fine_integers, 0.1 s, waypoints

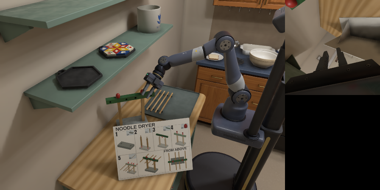R 554 329 1192, 22 76 -61, -66 -34 -67, 26. Base. Camera 142 1182 1865, 37 -73 -58, -90 -44 -2
55402,32875,119216,-20293,9164,1532,2635,0,0,0

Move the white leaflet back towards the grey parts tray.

54561,34247,119205,-21117,7594,611,2635,1,8,1
